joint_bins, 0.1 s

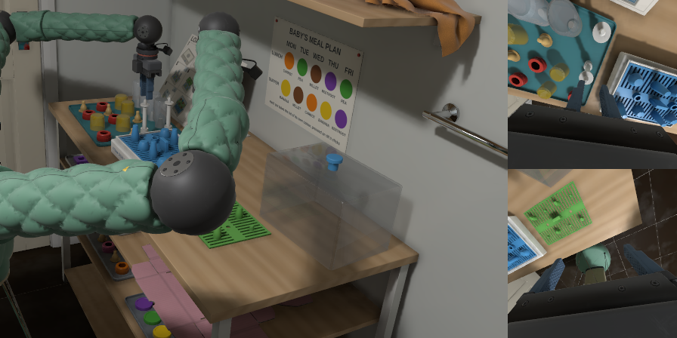R joints 116 44 -86 117 -63 101 -104, 600 -129 313, 0 0 -100, 0 -100 0, 110. L joints -12 98 24 118 102 -96 49, 571 549 159, 0 0 -100, 30 -95 0, 29. Torso joints 475. Camera 257 -1306 798, 33 85 -42, 94 -31 10

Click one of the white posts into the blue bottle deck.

128 128 128 128 128 128 128 255 128 128 128 128 126 126 122 66 128
